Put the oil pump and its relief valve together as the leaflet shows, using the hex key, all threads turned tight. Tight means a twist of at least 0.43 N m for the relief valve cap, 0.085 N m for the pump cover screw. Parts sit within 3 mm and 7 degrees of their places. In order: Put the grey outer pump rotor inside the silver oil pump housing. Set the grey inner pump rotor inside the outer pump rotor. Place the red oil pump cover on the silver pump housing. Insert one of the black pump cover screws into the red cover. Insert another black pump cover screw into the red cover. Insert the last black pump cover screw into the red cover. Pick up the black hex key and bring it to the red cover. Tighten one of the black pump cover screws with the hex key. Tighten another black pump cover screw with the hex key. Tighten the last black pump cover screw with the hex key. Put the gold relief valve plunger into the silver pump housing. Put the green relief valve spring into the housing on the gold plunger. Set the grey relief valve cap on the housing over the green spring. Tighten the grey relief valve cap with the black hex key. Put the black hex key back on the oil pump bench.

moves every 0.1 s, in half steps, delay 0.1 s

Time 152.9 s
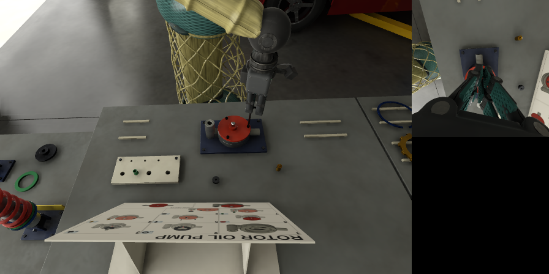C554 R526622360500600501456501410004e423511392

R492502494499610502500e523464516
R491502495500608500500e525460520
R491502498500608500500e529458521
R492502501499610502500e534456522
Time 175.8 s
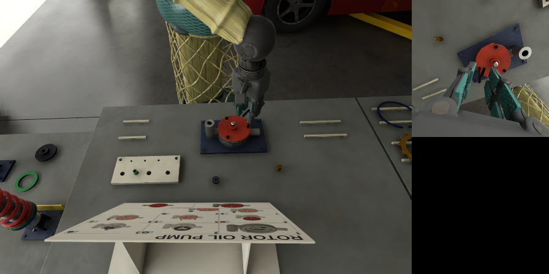C554 R521622358505600506426500567030e426501398

R507452488
R519448474499498502500e507492503
R531458453497496503500e526502493
R539482439497494503500e545512483
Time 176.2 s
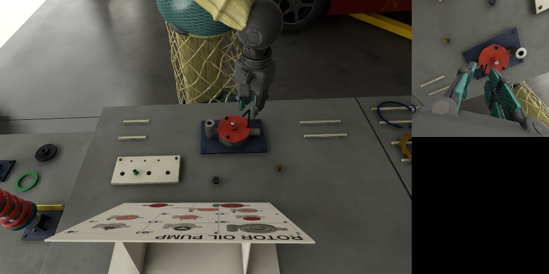C554 R523613355505600506425500566030e426499399

R543510434497494503500e556524476
R539538439496494502500e558536470
R534558445496496502500e556544469
R532572448496496502500e554550469
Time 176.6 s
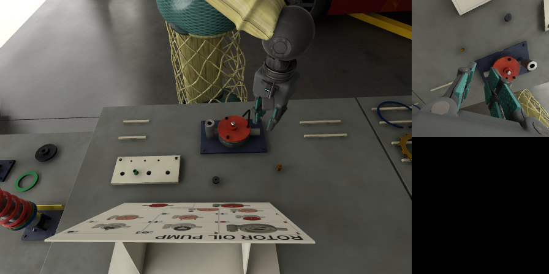C554 R532614341502600504422499563030e438504394

R532578451496496502500e554556469
R529578454496496502500
R527574457496496499500
R522564466496496499500
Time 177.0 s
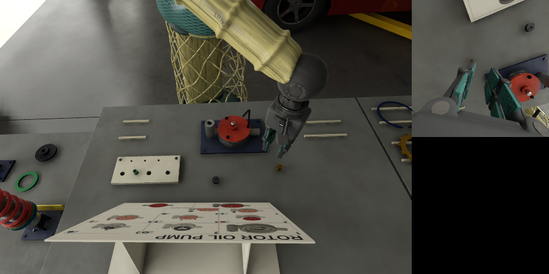C554 R539630330500600503420498561030e450516387

R515552479e527538486
R507534488e513528490
R501516496
R500504500
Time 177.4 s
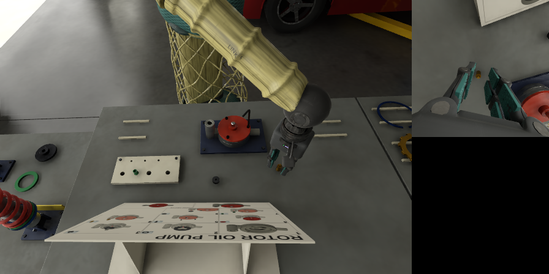C554 R542642325500600501419499559030e456525384

hold
hold
hold
hold
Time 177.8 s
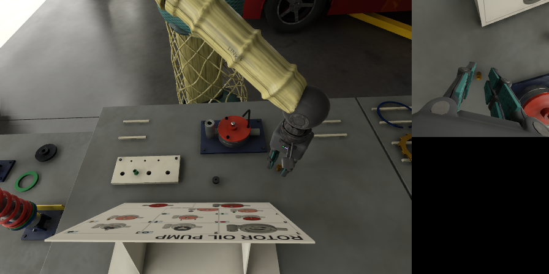C554 R542642325500600501419500559030e456525384

hold
R502506501500500500497
R502514501
R500522503
R499526502
